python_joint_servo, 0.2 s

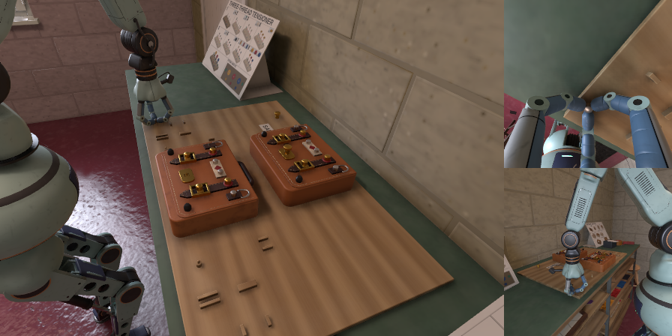R joints -8 24 129 -3 20 112, 348 49 10, 0 0 -100, -20 -98 0, 11, tips 0 -13 132, 12 7 132, -12 7 132. Torso joints 279. Base. Camera 22 -775 503, 52 57 -63, 75 -66 3
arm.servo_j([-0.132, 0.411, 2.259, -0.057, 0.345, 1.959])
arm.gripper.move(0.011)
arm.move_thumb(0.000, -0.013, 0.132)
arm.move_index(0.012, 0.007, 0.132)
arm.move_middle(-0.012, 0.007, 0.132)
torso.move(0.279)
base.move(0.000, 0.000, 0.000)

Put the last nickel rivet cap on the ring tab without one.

arm.servo_j([-0.132, 0.416, 2.257, -0.057, 0.342, 1.959])
arm.gripper.move(0.000)
arm.move_thumb(0.000, -0.013, 0.131)
arm.move_index(0.010, 0.006, 0.131)
arm.move_middle(-0.011, 0.006, 0.131)
